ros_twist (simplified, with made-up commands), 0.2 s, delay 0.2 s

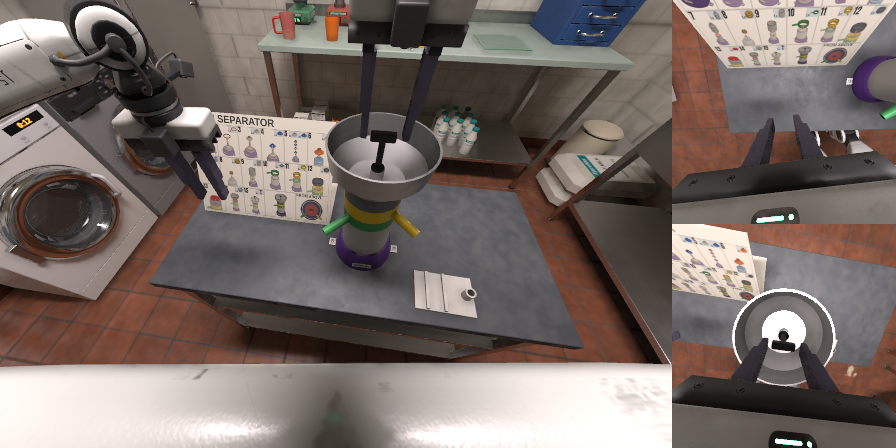R 482 -83 379, 0 0 -100, -14 -99 0, 58. L 468 256 249, 1 0 -100, -3 -100 0, 35. Base. Camera 143 0 588, 58 0 -81, 0 -100 0

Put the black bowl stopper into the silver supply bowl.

right_twist: {linear: {x: -0.062, y: -0.153, z: 0.035}, angular: {x: 0.00, y: 0.00, z: 0.00}}
right_gripper: {position: 0.058}
left_twist: {linear: {x: 0.000, y: 0.000, z: 0.000}, angular: {x: 0.00, y: 0.00, z: 0.00}}
left_gripper: {position: 0.035}
cmd_vel: {linear: {x: 0.000, y: 0.000}, angular: {z: 0.00}}
